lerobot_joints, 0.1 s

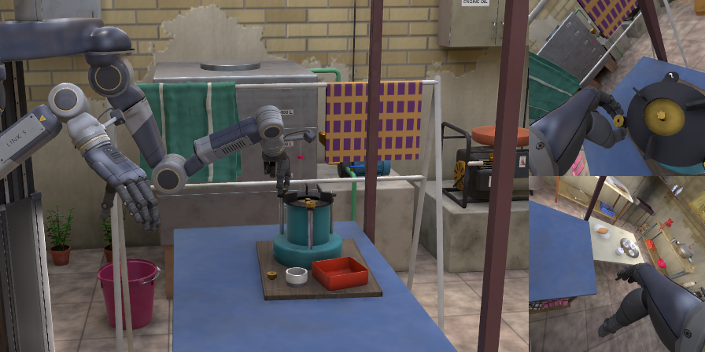R joints 54 57 -66 120 40 -98 40, 462 -204 331, 0 0 -100, 100 0 0, 96, tips 15 -12 123, 21 106 124, 4 106 125, -13 107 122, -28 104 102. L joints 32 32 -10 83 -34 -108 72, 424 498 205, 0 0 -100, 32 -95 0, 23, tips 14 -26 124, 24 -64 126, 6 -63 126, -10 -41 59, -22 -41 53. Torso joints 714. Base. Camera 1269 -1161 735, -46 85 -26, 88 48 -1
{"right_j1.pos": 54.1, "right_j2.pos": 56.6, "right_j3.pos": -66.0, "right_j4.pos": 119.7, "right_j5.pos": 39.5, "right_j6.pos": -98.3, "right_j7.pos": 40.5, "right_grip.pos": 100, "right_thumb_x.pos": 14.9, "right_thumb_y.pos": -12.0, "right_thumb_z.pos": 123.1, "right_index_x.pos": 21.1, "right_index_y.pos": 105.6, "right_index_z.pos": 124.2, "right_middle_x.pos": 3.9, "right_middle_y.pos": 106.3, "right_middle_z.pos": 125.3, "right_ring_x.pos": -12.5, "right_ring_y.pos": 106.7, "right_ring_z.pos": 121.6, "right_little_x.pos": -28.2, "right_little_y.pos": 104.3, "right_little_z.pos": 102.2, "left_j1.pos": 32.4, "left_j2.pos": 31.9, "left_j3.pos": -9.7, "left_j4.pos": 83.4, "left_j5.pos": -33.6, "left_j6.pos": -107.5, "left_j7.pos": 72.1, "left_grip.pos": 24, "left_thumb_x.pos": 14.0, "left_thumb_y.pos": -25.7, "left_thumb_z.pos": 123.8, "left_index_x.pos": 24.0, "left_index_y.pos": -63.9, "left_index_z.pos": 125.6, "left_middle_x.pos": 6.3, "left_middle_y.pos": -63.3, "left_middle_z.pos": 126.3, "left_ring_x.pos": -9.6, "left_ring_y.pos": -41.2, "left_ring_z.pos": 58.6, "left_little_x.pos": -21.7, "left_little_y.pos": -40.7, "left_little_z.pos": 53.2, "t1.pos": 714.3, "forward.pos": 0.0, "left.pos": 0.0, "turn_left.pos": 0.0}

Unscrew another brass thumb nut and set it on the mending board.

{"right_j1.pos": 54.1, "right_j2.pos": 56.6, "right_j3.pos": -66.0, "right_j4.pos": 119.6, "right_j5.pos": 39.6, "right_j6.pos": -98.2, "right_j7.pos": 40.4, "right_grip.pos": 100, "right_thumb_x.pos": 14.9, "right_thumb_y.pos": -12.0, "right_thumb_z.pos": 123.1, "right_index_x.pos": 21.1, "right_index_y.pos": 105.6, "right_index_z.pos": 124.2, "right_middle_x.pos": 3.9, "right_middle_y.pos": 106.3, "right_middle_z.pos": 125.3, "right_ring_x.pos": -12.6, "right_ring_y.pos": 106.7, "right_ring_z.pos": 121.6, "right_little_x.pos": -28.2, "right_little_y.pos": 104.3, "right_little_z.pos": 102.2, "left_j1.pos": 32.2, "left_j2.pos": 32.2, "left_j3.pos": -9.8, "left_j4.pos": 83.0, "left_j5.pos": -33.4, "left_j6.pos": -107.7, "left_j7.pos": 71.8, "left_grip.pos": 33, "left_thumb_x.pos": 13.4, "left_thumb_y.pos": -22.5, "left_thumb_z.pos": 123.8, "left_index_x.pos": 24.0, "left_index_y.pos": -70.9, "left_index_z.pos": 125.6, "left_middle_x.pos": 6.3, "left_middle_y.pos": -71.3, "left_middle_z.pos": 125.3, "left_ring_x.pos": -9.6, "left_ring_y.pos": -41.2, "left_ring_z.pos": 60.6, "left_little_x.pos": -20.7, "left_little_y.pos": -39.7, "left_little_z.pos": 55.2, "t1.pos": 714.3, "forward.pos": 0.0, "left.pos": 0.0, "turn_left.pos": 0.0}
